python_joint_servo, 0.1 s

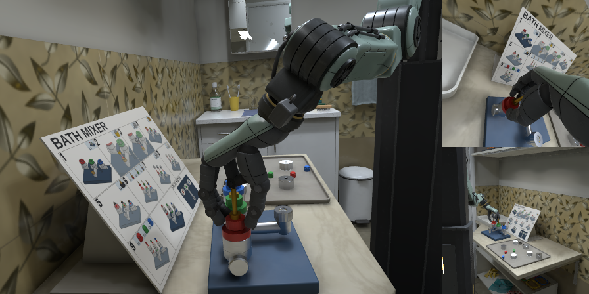R joints 1 41 49 -37 -85 83, 750 -135 120, -1 0 -100, 12 -99 0, 30, tips 20 31 148, 31 81 150, 8 81 149, -13 52 68. Torso joints 753. Base. Camera 1104 140 337, -75 -62 -23, -63 78 -7
arm.servo_j([0.023, 0.719, 0.852, -0.642, -1.488, 1.452])
arm.gripper.move(0.030)
arm.move_thumb(0.020, 0.031, 0.148)
arm.move_index(0.031, 0.081, 0.150)
arm.move_middle(0.008, 0.081, 0.149)
arm.move_ring(-0.013, 0.052, 0.068)
torso.move(0.753)
base.move(0.000, 0.000, 0.000)

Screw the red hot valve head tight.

arm.servo_j([0.038, 0.634, 1.008, -0.611, -1.425, 1.251])
arm.gripper.move(0.035)
arm.move_thumb(0.020, 0.029, 0.148)
arm.move_index(0.031, 0.084, 0.150)
arm.move_middle(0.008, 0.083, 0.149)
arm.move_ring(-0.013, 0.050, 0.072)
